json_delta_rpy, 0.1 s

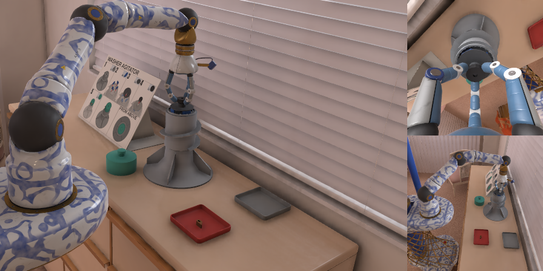R 603 203 270, 1 0 -100, -91 -42 -1, 30, tips 0 -23 146, 20 11 147, -20 12 146. Base. Camera -245 -929 741, 59 71 -39, 78 -62 7

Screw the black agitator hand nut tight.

{"arm": {"position": {"x": 0.2, "y": -0.4, "z": 0.0}, "rotation": {"roll": 0.0, "pitch": 0.0, "yaw": 6.1}, "grip": 0.24, "thumb": {"thumb_x": 0.0, "thumb_y": -2.1, "thumb_z": -0.5}, "index": {"index_x": 1.3, "index_y": 0.7, "index_z": -0.4}, "middle": {"middle_x": -1.9, "middle_y": 0.7, "middle_z": -0.4}}}
